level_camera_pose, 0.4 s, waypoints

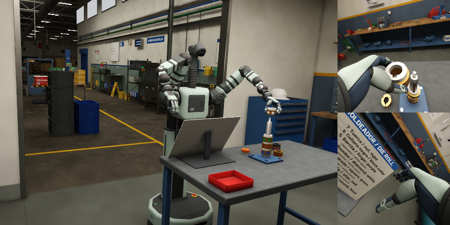R 34 251 1618, 0 100 0, 49 0 -87, 81, tips 13 -10 103, 18 89 104, 3 90 105, -11 90 102. L 665 250 1763, -30 80 -53, -87 0 50, 53, tips 12 -3 105, 19 -68 105, 5 -69 105, -8 -36 47. Base. Camera 546, 1 16 99, 100 -5 0
R508563654500600500549500413081t500500500i500500500m500500500r500500500 L666563691470580447413500550053t500500500i500500500m500500500r500500500 B500500500

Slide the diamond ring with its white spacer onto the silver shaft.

R508563655 L661563681470580447413500549038t502472497i500514497m500516496
